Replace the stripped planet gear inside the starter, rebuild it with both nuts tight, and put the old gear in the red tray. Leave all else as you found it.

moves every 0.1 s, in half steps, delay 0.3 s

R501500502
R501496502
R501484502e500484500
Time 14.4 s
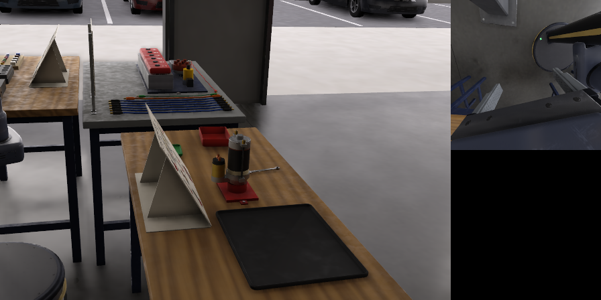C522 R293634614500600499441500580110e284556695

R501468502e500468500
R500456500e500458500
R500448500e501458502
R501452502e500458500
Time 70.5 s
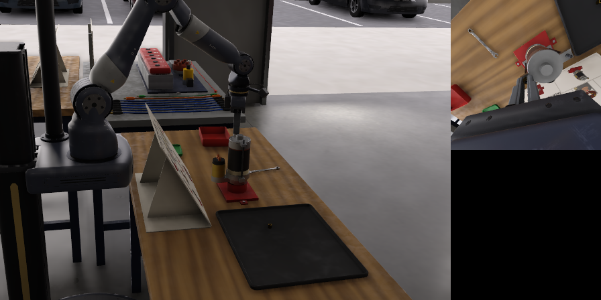C522 R515652661500600500505500400009e452541638

R497498499501500502510
R497498499501500502508
hold
hold
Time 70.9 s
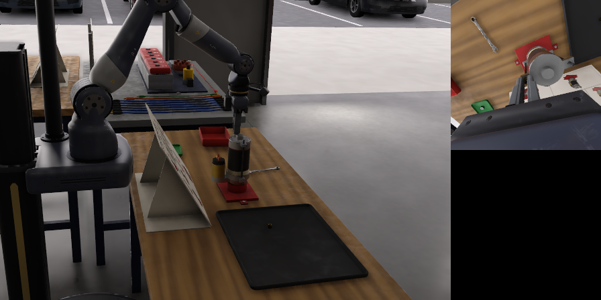C522 R515652661500600500515500401009e452541638

R499498498499524498500
R499500498499566498500
R499500498500596500500
R499498498500606500500
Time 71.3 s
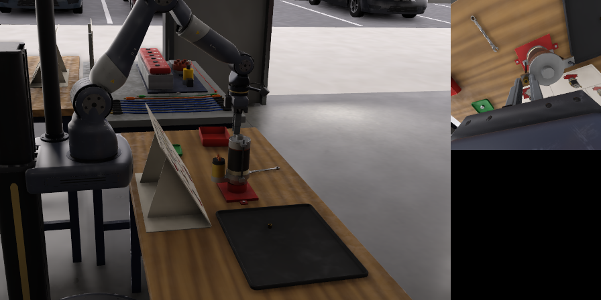C522 R514651661499600500514500401017e452541638

R499498498500606500500
R497498499500608500500
R499500498498606501500
R499500498498606501500
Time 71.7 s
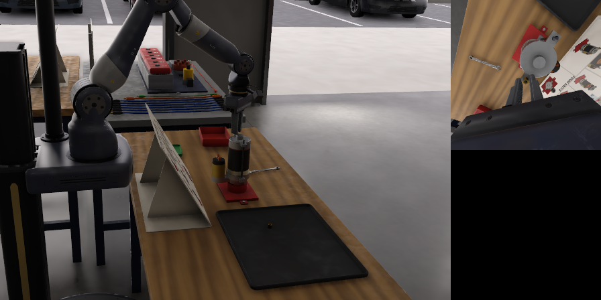C522 R515651661500600500445500417017e452541638

R499500498500606500500
R497498499500606500500
R497498499498608501500
R500498500498608501500
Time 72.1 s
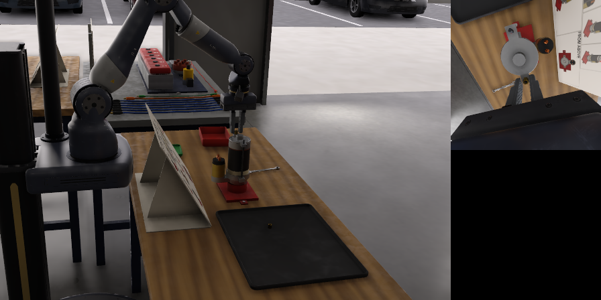C522 R515652661500600500402500482017e452541638

R499498498499604498500
R499498498499606498500
R497498499500606500500
R499500498500606500500
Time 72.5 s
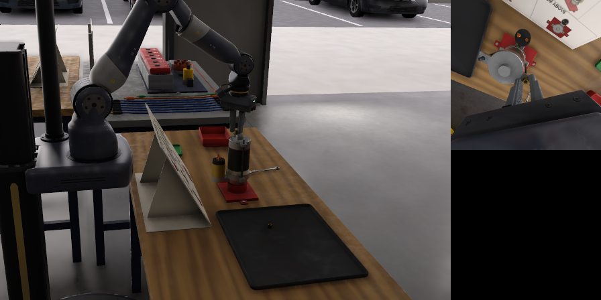C522 R515652661500600500414500550017e452541638

R499500498500606500500
R499500498500608500500
R497498499500606500500
R497498499500606500500
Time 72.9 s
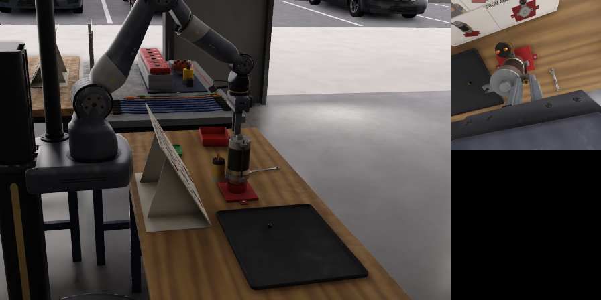C522 R515652661500600500486500599017e452540638

R497498499500608500500
R499500498498606501500
R499500498498606501500
R500498500500606500500
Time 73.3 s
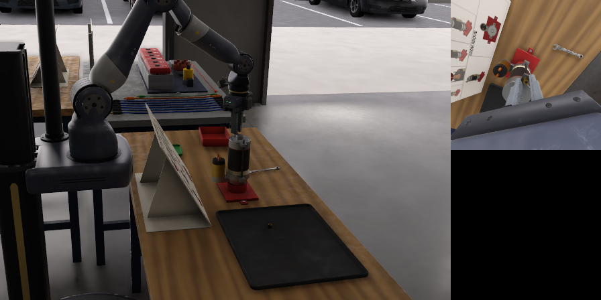C522 R514651661500600500562500579017e452541638

R499498498499608498500
R499498498499606498500
R497498499500582500500
R497498499500540500500
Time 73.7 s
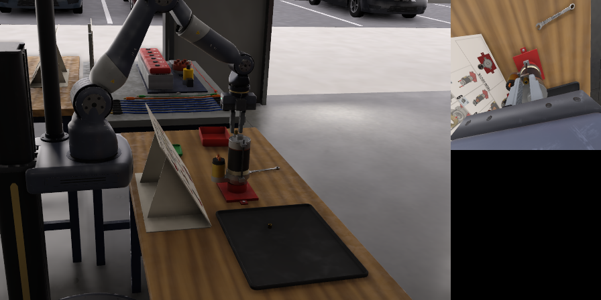C522 R515652661500600500599500510017e452541638

R499500498500510500500
hold
hold
R499498498500500500483
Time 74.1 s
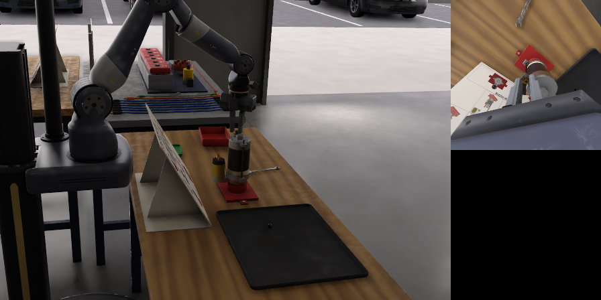C522 R514651661500600500593500463017e452541638

hold
hold
hold
hold
hold
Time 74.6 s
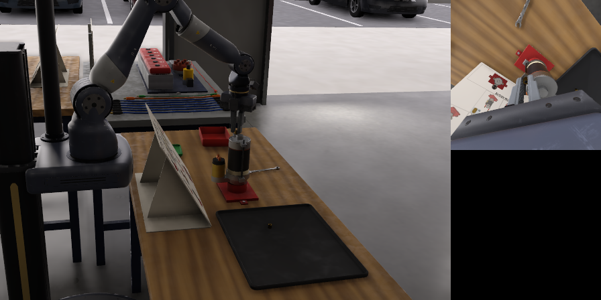C522 R515652661500600500593500463010e452541638

R497498499500476500500
R497498499502432499500
R497498499502404499500
R497498499500394500500
R497498499501394502500
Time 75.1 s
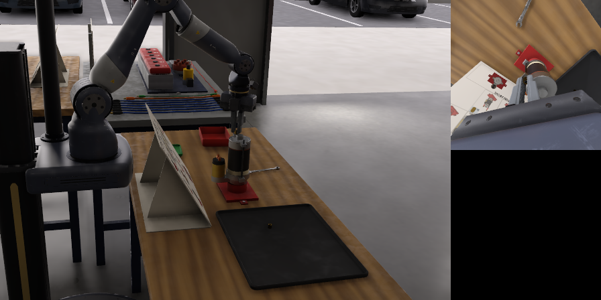C522 R515652661500600500595500469009e452541638

R497498499501394502500
R497498499500394500500
R497498499502392499500
R497498499503392501500
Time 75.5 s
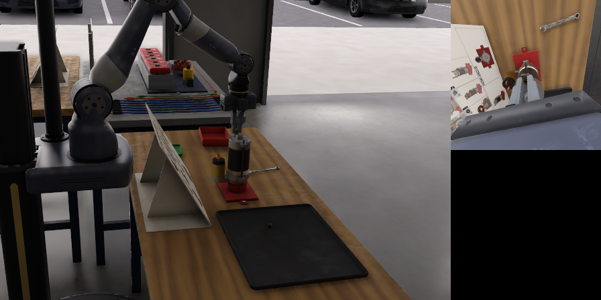C522 R515651661500600500590500544009e452541638

R497498499501394502500
R497498499500394500500
R497498499500392500500
R497498499500394500500
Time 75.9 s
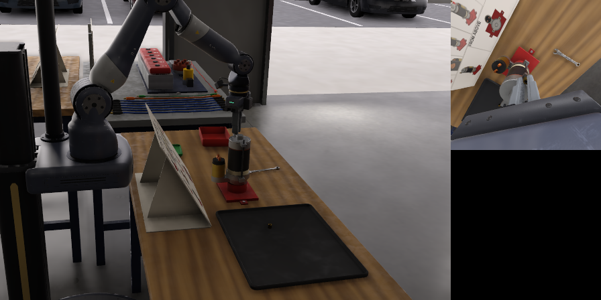C522 R515651661500600500530500595009e452540638

R497498499500394500500
R497498499502394499500
R497498499503394501500
R497498499501394502500
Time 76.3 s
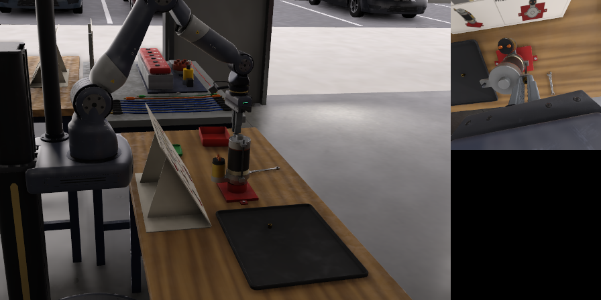C522 R515651661500600500452501588009e452541638

R497498499500392500500
R497498499502394499500
R497498499502394499500
R497498499500394500500
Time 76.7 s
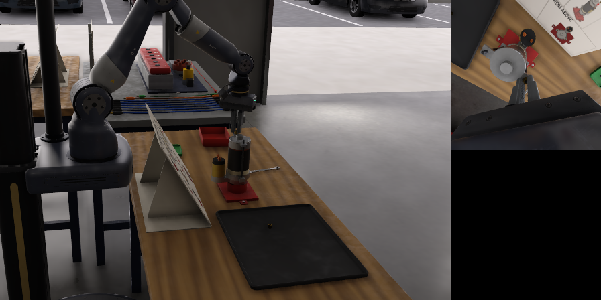C522 R515651661500600500404500527009e452541638

R497498499500394500500
R497498499500394500500
R497498499501394502500
R497498499503394501500
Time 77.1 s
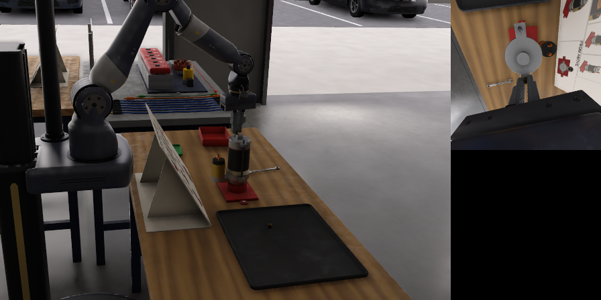C522 R515651661500600500414500449009e452540638

R497498499502394499500
R497498499500418500500
R497498499500462500500
R497500499500490500510
